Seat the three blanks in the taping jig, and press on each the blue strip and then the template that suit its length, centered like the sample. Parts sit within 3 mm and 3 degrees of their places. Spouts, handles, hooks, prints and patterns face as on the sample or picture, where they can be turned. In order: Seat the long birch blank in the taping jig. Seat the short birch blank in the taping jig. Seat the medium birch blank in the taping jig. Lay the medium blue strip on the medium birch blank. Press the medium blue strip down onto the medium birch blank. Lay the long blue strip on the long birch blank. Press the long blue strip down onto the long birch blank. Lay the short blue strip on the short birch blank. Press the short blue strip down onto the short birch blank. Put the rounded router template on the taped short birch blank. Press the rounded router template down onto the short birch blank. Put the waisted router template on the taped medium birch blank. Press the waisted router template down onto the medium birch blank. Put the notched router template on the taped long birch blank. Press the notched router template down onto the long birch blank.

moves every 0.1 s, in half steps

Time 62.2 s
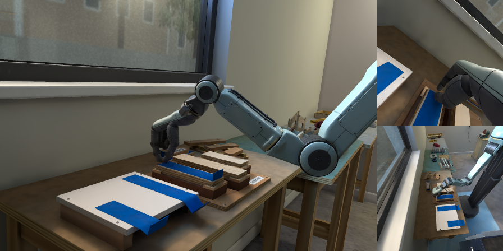C510 R485567488497600502419496558000t520547647i521572650m508552590r487548579e589549459

Rt500497501
R500506500500500500500t499495502
R500498500t499494502e504492498
R500480500t499493502e504476498
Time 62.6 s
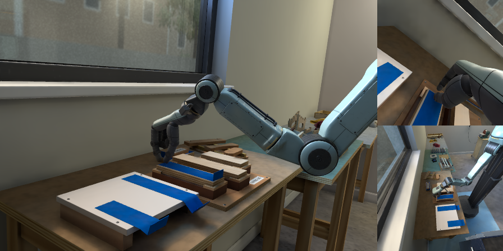C510 R485566488497600502418496558000t520543648i521572650m508552590r487548579e590549459

R500462500e502462499
R501450497t500498500e497456499
R501450497e497456499
R500456500e500458500
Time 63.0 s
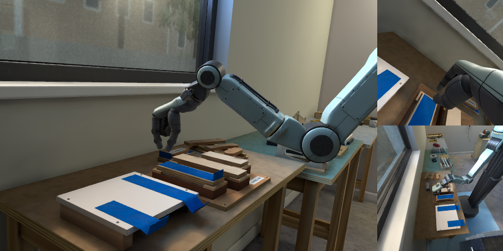C510 R485555488497600503419496558003t519540649i521572650m508552590r487548579e589540459

R500470500t500501500e504462500
hold
R500500500
hold
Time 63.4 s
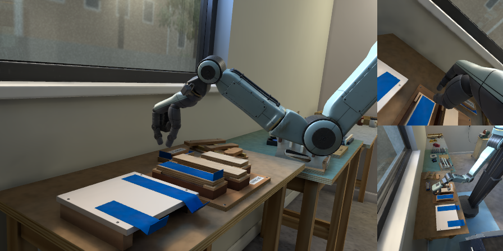C510 R485553488497600503418496558002t519541649i521572650m508552590r487548579e590535459

hold
hold
R508498488502500506500t500498500i500502500
R514498472507502512500
R525498452512502519500
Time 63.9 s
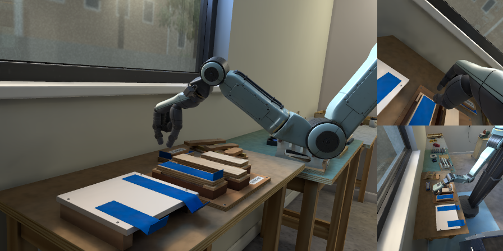C510 R486553485492600505419491558004t519539649i521573650m508552590r487548579e593537457

R534498438515502524500
R540500426516502528500
R542500421518502532500
R546502415520504531500
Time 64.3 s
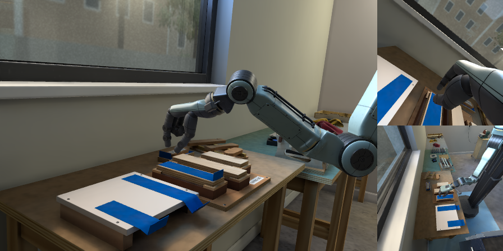C510 R493552471472594517424467557005t519539649i521574650m508552590r487548579e612545449

R547506410519504529500
R549510405517502530500
R548512403516502528500
R548516403515504524500
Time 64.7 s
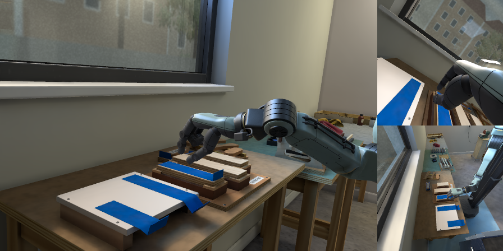C510 R503553451453583531436444553005t519539649i521574650m508552590r487548579e630549446

R548520403513504520500
R544526405511502515500
R541536408508502509500
R539546418507504510500
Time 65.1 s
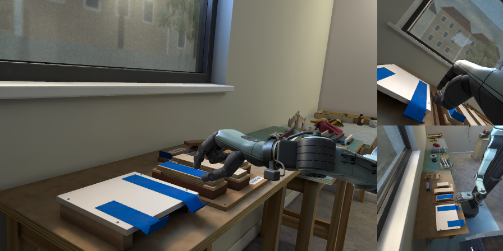C510 R513558431444573539445432548005t519539649i521574650m508552590r487548579e635550445

R534554431507502512500
R522550456506502508500
R512540477504502505500
R505524491
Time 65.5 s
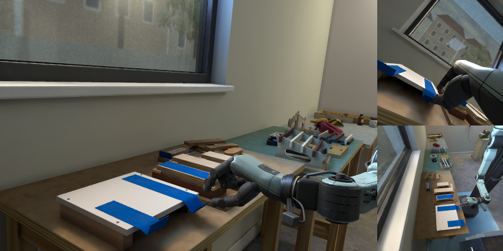C510 R518568421439567543451426546005t519539649i521574650m508552590r487548579e634549442

R501508497
hold
hold
hold
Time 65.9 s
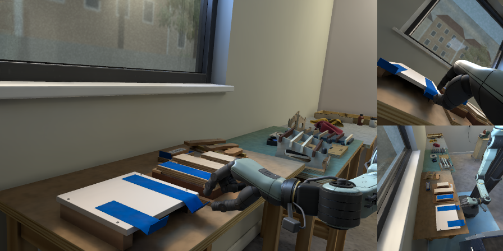C510 R518569420439567543451426546005t519539649i521574650m508552590r487548579e634549442

R492514506
R483526512499498498500
R481528512
R485522511
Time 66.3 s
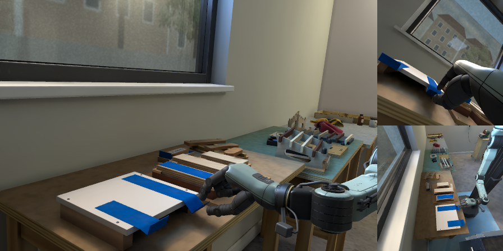C510 R515573422440567543450426546005t519539649i521574650m508552590r487548579e633549442

R487518510
R489516509
R494510507
hold
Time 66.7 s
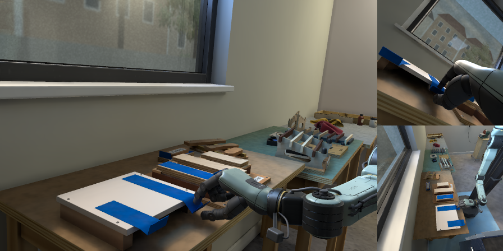C510 R513576424440567543450426546005t519539649i521574650m508552590r487548579e632549442

R500500500
Rt500503500i500499500
Rt500506500i500496500
hold
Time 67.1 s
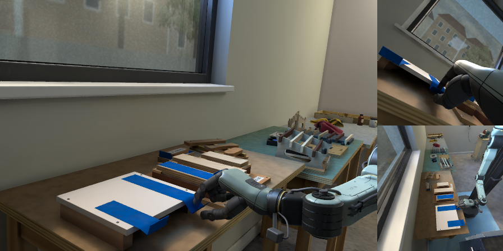C510 R513576424440567543450426546002t519541649i521573650m508552590r487548579e632549442

Rt500505500i500495500
Rt500505500i501495500
Rt500505500i501495500
Rt500505500i501495500
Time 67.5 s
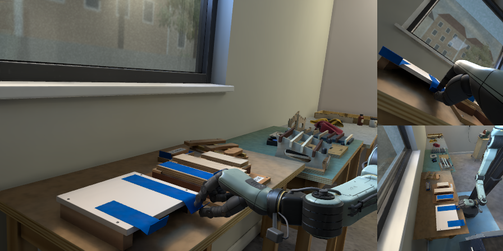C510 R513576424440567543450426546000t519547649i522567650m508552590r487548579e632549442

Rt500501499i500497500
Rt501505498i501495498m500500498r500500499
Rt501510496i501491496m500499496r500500496
Rt501513495i502489495
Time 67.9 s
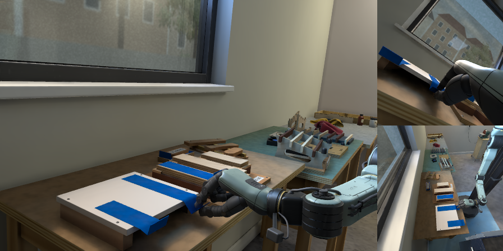C510 R513576424440567543450426546000t520548648i522564650m508552588r487548578e632549442

Rm500500496r500500496
Rt501512496m500500496r500500497
Ri502489496m500500496r500500497
Rm500500496r500501497
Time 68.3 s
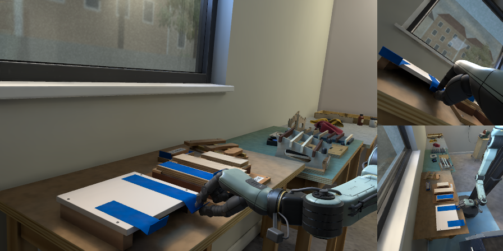C510 R513576424440567543450426546000t520549648i522564650m508552583r487548573e632549442

R498498501m500500496r500501497
R498490501496504502500
R496482502495508504500m500500496r500501497
R495480504495508504500
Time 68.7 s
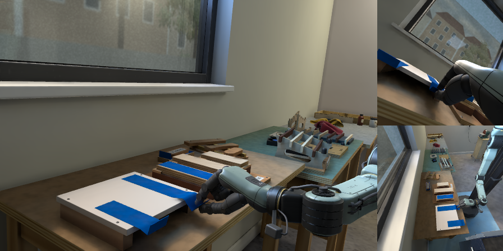C510 R513574424440567543453427549000t520549648i523564650m508552579r487550570e631549441

R495478504494506502500
R493472505496506502500m500502499r500501498
R492468506498504501500
R491468508497502499500
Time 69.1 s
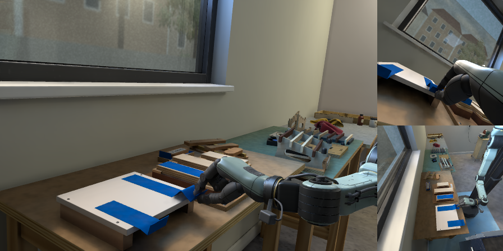C510 R511569425441568543456428553000t519550648i522564650m508554576r487551567e630549440

R489468509
R487466510499500498500
R486462513499500498500
R482458514499500498500
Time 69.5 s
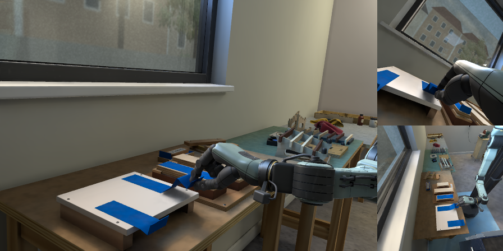C510 R508561427442569543455429554000t519550648i523564650m508554576r487551567e628549439

R478454516497500499500
R476450519497500497500
R472450521
R468448522499500498500
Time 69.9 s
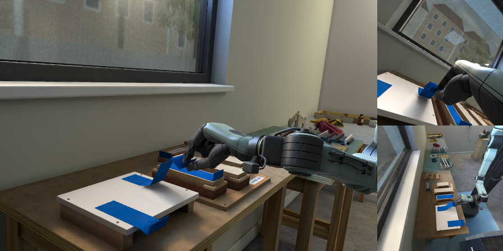C510 R503551431443572541453431555000t519550648i523564650m508554576r487551567e624548438

R465446526498500496500
R465446526
R465444526497500499500
R465444526497502497500
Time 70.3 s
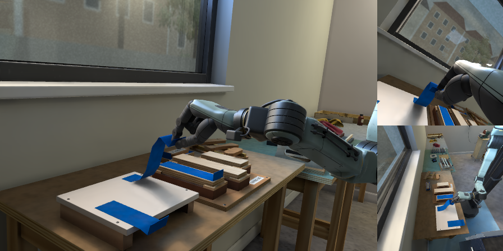C510 R495539437445573540451433556000t519550648i523564650m508554576r487551567e617546436

R465446524
R470458522500500500500
R478472516
R489484509t503510497m500500499r499501500
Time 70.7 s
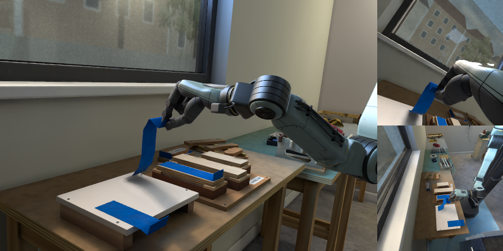C510 R489530441446575540451434557000t519550648i523564650m508554576r487551567e609543435

hold
hold
hold
R488494507
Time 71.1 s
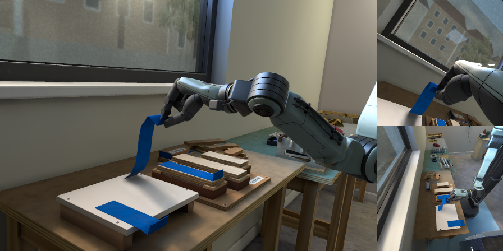C510 R488529441446574540451434557000t520550648i523564650m508554575r486552567e609543435

R477486517
R470482522
R470482522
R473482523
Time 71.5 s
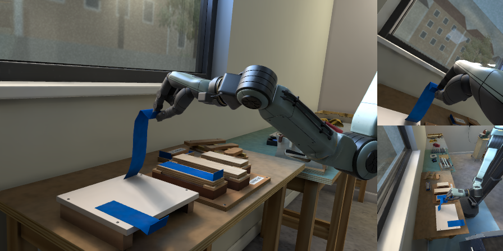C510 R482526446446574540451434557000t520550648i523564650m508554575r486552567e604541435

R476482521
R486474523
R495468528
R506470539
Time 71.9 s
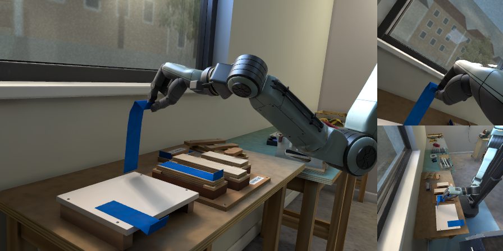C510 R479520451446574540451434557000t520550648i523564650m508554575r486552567e600540436

R518476553
R528488571
R535496587
R537500597
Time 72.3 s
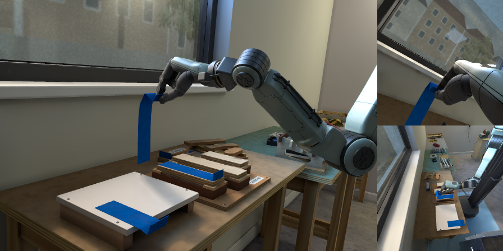C510 R484517466446574539451434557000t520550648i523564650m508554575r486552567e604542442

R538502599
R538502599
R537500597
R535504592
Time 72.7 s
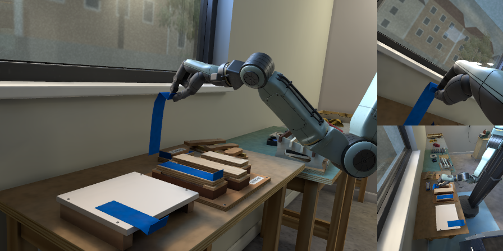C510 R492517487446574539451434557000t520550648i523564650m508554575r486552567e611545450

R534510584
R532518565
R531524541
R534522507
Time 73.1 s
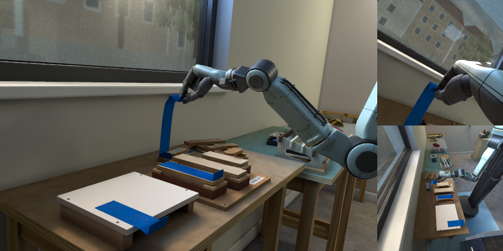C510 R499521502446574539451434557000t520550648i523564650m508554575r486552567e618547453

R540516481
R543508469
R544506466
R543506469498500496500
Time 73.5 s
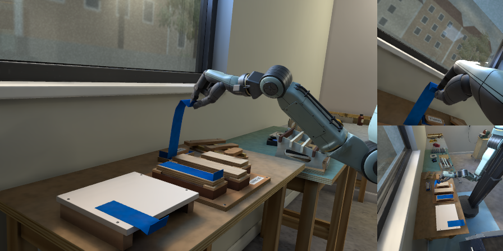C510 R508523496446574540451434557000t520550648i523564650m508554575r486552567e629549451

R542504471493500490500
R537502474488500483500
R533498475483502477500
R526498480479500472500
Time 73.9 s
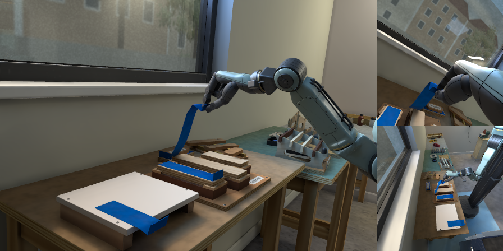C510 R517524490454582534445444562000t520550648i523564650m508554575r486552567e630549450

R522500486478500470500
R517502495483500475500
R513504501487500480500
R505502511492500486500
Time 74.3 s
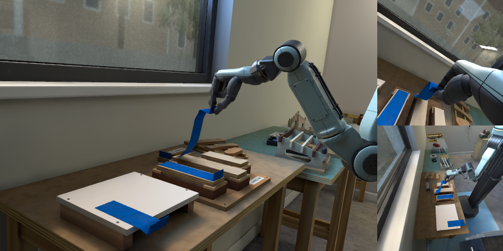C510 R522525488470593523436463568000t520550648i523564650m508554575r486552567e619547452

R498500520
R496500515
hold
hold
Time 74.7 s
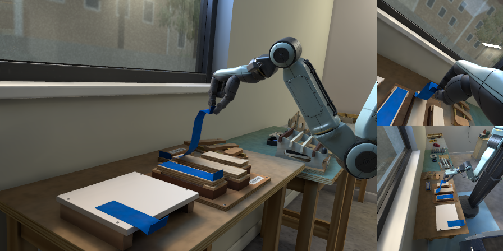C510 R522526491473594521435466568000t520550648i523564650m508554575r486552567e617547453

hold
hold
hold
R503504507498502501500
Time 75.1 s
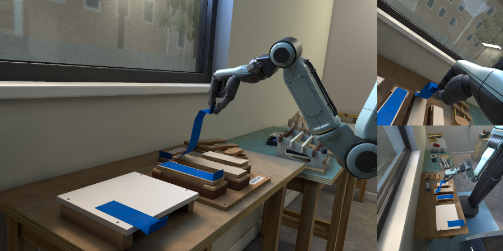C510 R522525491473594521435466568000t520550648i523564650m508554575r486552567e617547453

R506506513498504501500
R508506514498502501500
R512504512
hold
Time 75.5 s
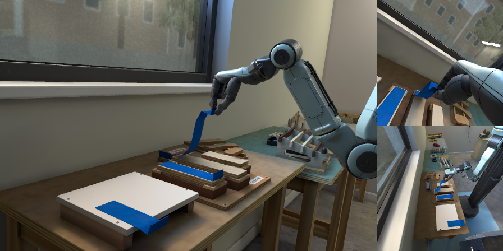C510 R524527493473594520436467570000t520550648i523564650m508554575r486552567e618547454

R503500503
hold
hold
hold
hold
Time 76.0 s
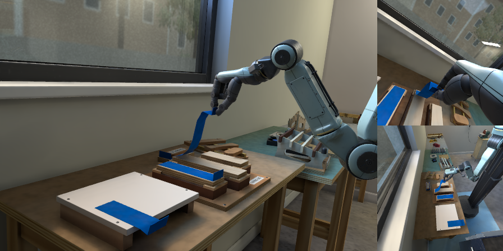C510 R524527494473594520436466570000t520550648i523564650m508554575r486552567e619547454

R500500500502502499500
R503506497
R508512494
R510516493
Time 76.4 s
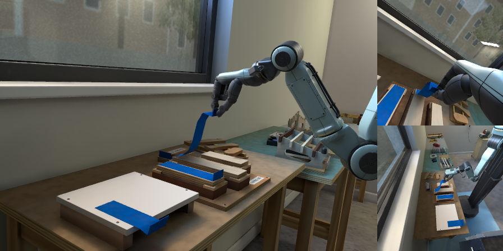C510 R525528493473594521437466570000t520550648i523564650m508554575r486552567e620548453

R510516493
R510516493
R509518492499500498500
R515520489
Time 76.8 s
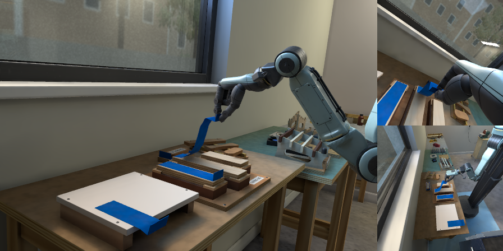C510 R527532492474594521437467570000t520550648i523564650m508554575r486552567e625549452

R520522485497500497500
R527530482495500493500
R532538478494500492500
R534544477494500492500
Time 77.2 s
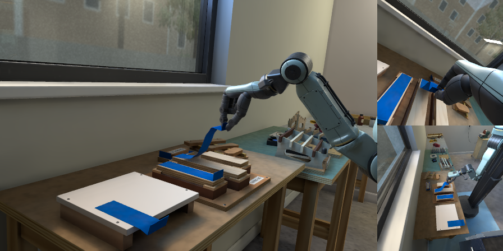C510 R533538488477596518436471571000t520550648i523564650m508554575r486552567e632550451

R532546478494500492500
R530546478493500490500
R528548479492500491500
R526550480492500491500
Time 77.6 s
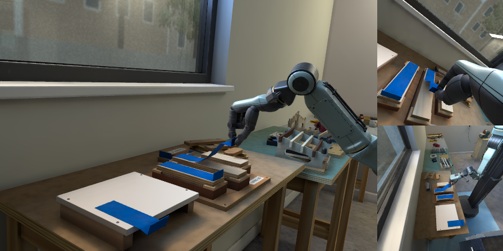C510 R540549483484598514434479572000t520550648i523564650m508554575r486552567e642550449

R525552483493500488500
R522554484493500488500
R514554487491500489500
R510548493492498491500
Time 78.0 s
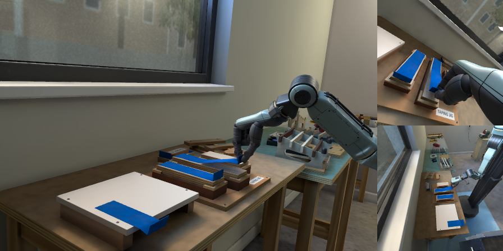C510 R545561479492599508433489573000t520550648i523564650m508554575r486552567e647550449

R506536498494500492500
R501520497
hold
R502500499
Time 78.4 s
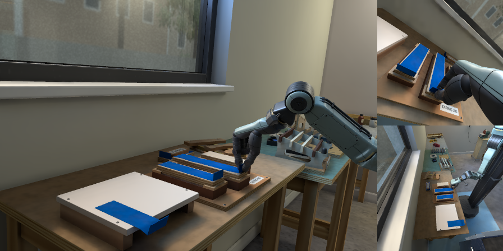C510 R546566478496600505432493573000t520550648i523564650m508554575r486552567e648550449

hold
Rt502507498i501491497
Rt501502499i500497499
Rt500499500i500501500
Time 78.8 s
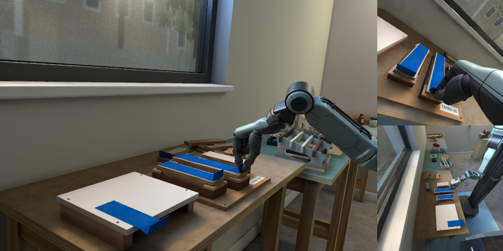C510 R546566478496600505432493573000t519549648i522565650m508554575r486552567e648550449

hold
Rt500499500i500501500
Ri500501500
Rt501497500i500503500
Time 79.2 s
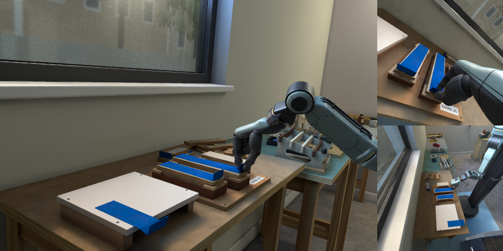C510 R546566478496600505432493573000t519548648i522567650m508554575r486552567e648550449

Rt500494500i499506500m500498503r500498503
Rt500494500i499507499m500499505r501497507
Rt500495500i499504500m500499510r501497509
R500500500500498500500i499501500r501498508
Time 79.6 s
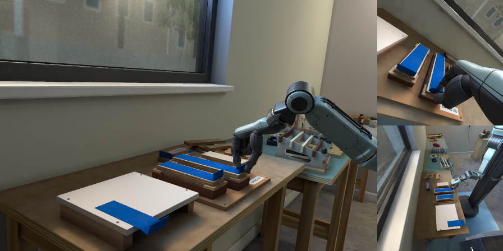C510 R546566478496600505432493573002t519542648i521573649m508552581r487549573e648550449

R498500501495490498500i500499501m500500504r500500506
R499502503491484495500m500500503
R499508503494488496500i500499500m500500503
R498512501498496496500r500500501
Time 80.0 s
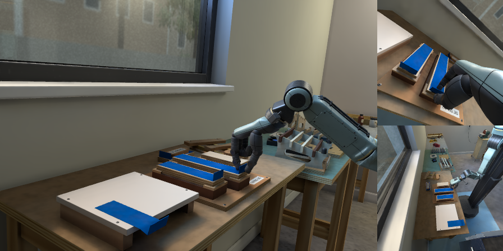C510 R546566479498600501426498568002t520541648i521572650m508552587r487549579e647550449

Rm500500503
R501504497500498500500
R501486497501486502500
R500466500503476503500
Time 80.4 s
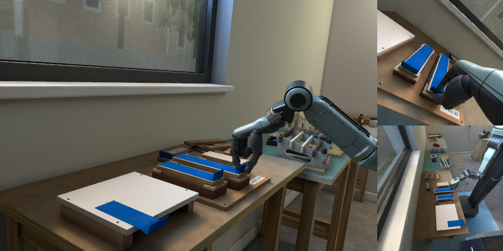C510 R546566478498600502423497564002t520541648i521572650m508552590r487549580e648550448

R495460504503484503500
R487470510
R462486527
R441502540499500498500
